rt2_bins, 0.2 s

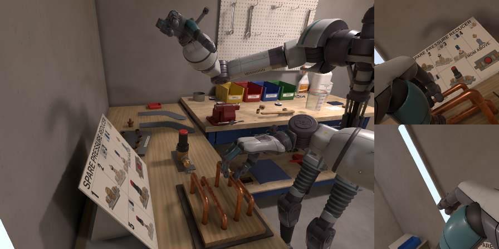R 746 -78 1390, -2 94 -35, 92 16 37, 119, tips 21 -14 152, 30 130 154, 6 130 155. L 650 41 998, 49 -9 -87, -85 15 -50, 23, tips 21 -36 153, 33 -79 155, 9 -80 154. Base. Camera 1013 455 1394, -40 -82 -40, -91 42 3

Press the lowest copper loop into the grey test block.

0 128 128 128 128 128 128 0 128 128 128 128 128 128 128 128 128 128 128 127 128 128 128 204 128 128 128 128 128 128 128 128 128 128 128 128
